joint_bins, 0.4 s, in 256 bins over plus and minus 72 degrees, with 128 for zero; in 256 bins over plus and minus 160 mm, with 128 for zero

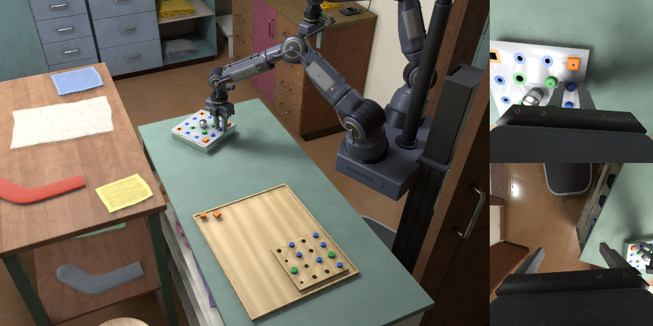R joints -33 32 5 75 -19 86 41, 445 -1 309, 0 0 -100, 0 100 0, 110. L joints -9 63 -55 62 32 65 62, 594 366 57, 0 0 -100, -99 -10 0, 27. Torso joints 562. Base. Camera -535 1451 1157, 52 -57 -64, -74 -67 -1

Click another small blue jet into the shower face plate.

128 128 128 128 128 128 128 255 126 126 125 128 129 131 127 63 127 128 128 128
